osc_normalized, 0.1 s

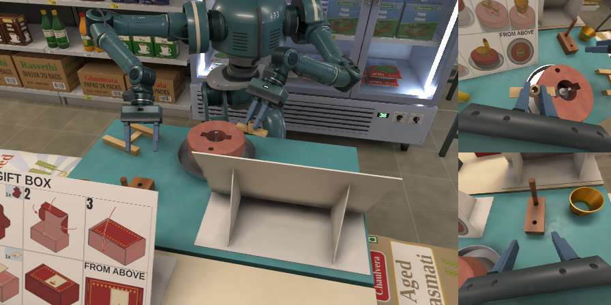R 487 -443 107, 66 -14 -74, -19 -98 1, 67. L 514 -123 164, 42 -55 -72, -79 -61 0, 18. Base. Camera 1326 -375 722, -77 17 -62, 22 98 0

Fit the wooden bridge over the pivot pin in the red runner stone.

[0.000, 0.000, 0.000, 0.000, 0.000, 0.000, -0.21, -0.074, -0.103, 0.036, 0.004, -0.003, 0.060, 1.00, 0.000, 0.000, 0.000]
